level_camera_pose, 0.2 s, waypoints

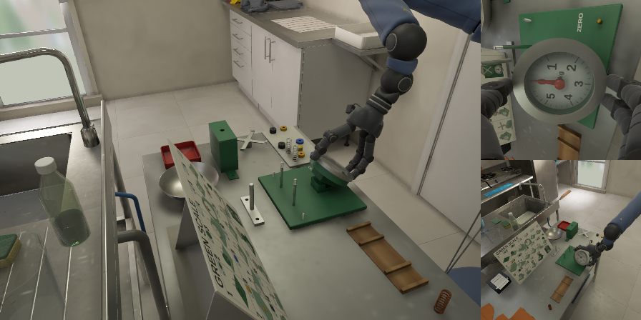R 251 556 808, -53 83 -19, 78 56 26, 127, tips 0 -78 176, 15 72 178, -15 71 178. Base. Camera 650, -2 55 83, 100 3 0
R563639452447583481578556526127t500500500i500500500m500500500 B500500500

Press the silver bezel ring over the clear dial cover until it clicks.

R563639452446582481578557526133t500496500i500505500m500505500
